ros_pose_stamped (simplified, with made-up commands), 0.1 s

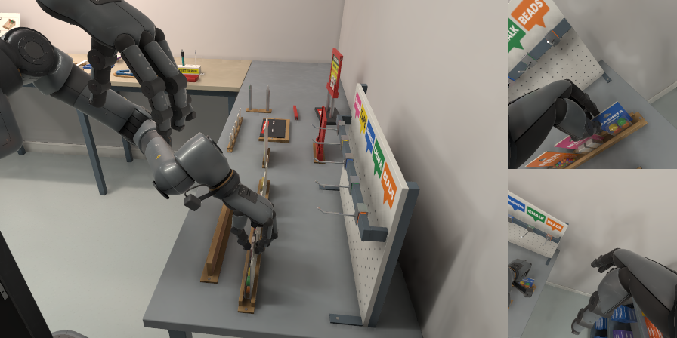R 540 22 486, 0 0 -100, 100 0 0, 96, tips 17 -13 122, 29 106 123, 6 107 125, -18 107 121. L 607 217 118, 0 -1 -100, -96 -28 1, 8, tips 17 -34 123, 24 -57 125, 6 -58 124, -13 -40 67. Base. Camera 809 -277 638, -32 78 -53, 92 39 1
right_pose: {position: {x: 0.5398, y: 0.0224, z: 0.4862}, orientation: {x: -0.707, y: -0.707, z: 0.000, w: 0.000}}
right_gripper: {position: 0.0960}
right_thumb: {thumb_x: 0.0168, thumb_y: -0.0127, thumb_z: 0.1219}
right_index: {index_x: 0.0291, index_y: 0.1060, index_z: 0.1235}
right_middle: {middle_x: 0.0056, middle_y: 0.1070, middle_z: 0.1246}
right_ring: {ring_x: -0.0180, ring_y: 0.1068, ring_z: 0.1211}
left_pose: {position: {x: 0.6066, y: 0.2173, z: 0.1177}, orientation: {x: 0.799, y: -0.601, z: 0.002, w: 0.005}}
left_gripper: {position: 0.0078}
left_thumb: {thumb_x: 0.0171, thumb_y: -0.0335, thumb_z: 0.1234}
left_index: {index_x: 0.0244, index_y: -0.0571, index_z: 0.1251}
left_middle: {middle_x: 0.0056, middle_y: -0.0585, middle_z: 0.1245}
left_ring: {ring_x: -0.0131, ring_y: -0.0400, ring_z: 0.0670}
base: {forward: 0.0000, left: 0.0000, turn_left: 0.000}

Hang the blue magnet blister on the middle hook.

right_pose: {position: {x: 0.5397, y: 0.0225, z: 0.4862}, orientation: {x: -0.707, y: -0.708, z: 0.000, w: 0.000}}
left_pose: {position: {x: 0.6067, y: 0.2173, z: 0.1177}, orientation: {x: 0.800, y: -0.601, z: 0.003, w: 0.005}}
left_gripper: {position: 0.0000}
left_thumb: {thumb_x: 0.0171, thumb_y: -0.0375, thumb_z: 0.1234}
left_index: {index_x: 0.0235, index_y: -0.0511, index_z: 0.1241}
left_middle: {middle_x: 0.0056, middle_y: -0.0535, middle_z: 0.1245}
left_ring: {ring_x: -0.0131, ring_y: -0.0405, ring_z: 0.0668}
base: {forward: 0.0001, left: 0.0000, turn_left: 0.000}
